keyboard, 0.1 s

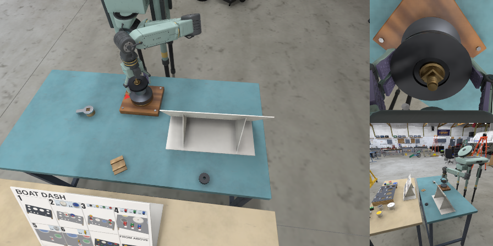R -254 729 681, -1 100 -1, -77 -1 -64, 99. Base. Camera 858, -2 85 53, 100 3 0

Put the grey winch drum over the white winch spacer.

> z15
